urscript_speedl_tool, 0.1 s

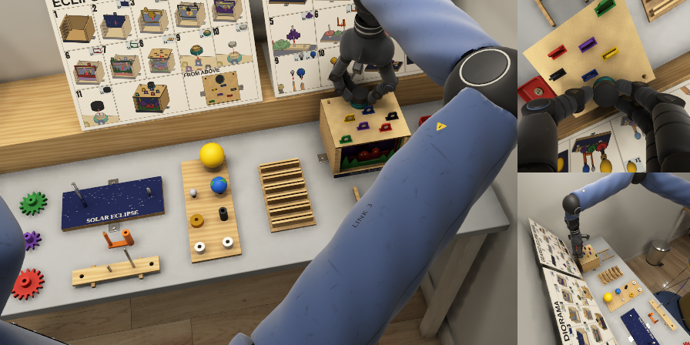R 168 951 897, 0 100 0, -91 0 41, 30, tips 0 -26 176, 15 26 178, -15 27 177. Base. Camera 1096, -5 81 58, 100 6 0

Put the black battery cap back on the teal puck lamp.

speedl(in_tool([0.002, 0.005, 0.003, 0.00, 0.00, 0.08]), a=5)
rq_move(229)
set_thumb([0.000, 0.000, 0.000])
set_index([0.000, 0.000, 0.000])
set_middle([0.000, 0.000, 0.000])
set_base([0.000, 0.000, 0.00])
